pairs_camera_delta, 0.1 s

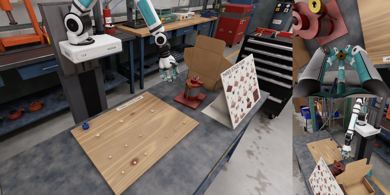R 153 -117 980, 29 81 51, -83 -5 55, 21, tips 0 -18 147, 18 -5 147, 11 15 147, -11 16 147, -18 -6 146. Base. Camera 609, 1 -81 -59

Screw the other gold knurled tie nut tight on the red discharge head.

position x=+51 y=-17 z=-7 rotation rx=-0.6 ry=-1.9 rz=-1.7 grip=-15 thumb thumb_x=+0 thumb_y=+18 thumb_z=-10 index index_x=-25 index_y=+7 index_z=-16 middle middle_x=-14 middle_y=-21 middle_z=-16 ring ring_x=+14 ring_y=-21 ring_z=-16 little little_x=+22 little_y=+8 little_z=-15 | base forward=+0 left=+0 turn_left=+0.0
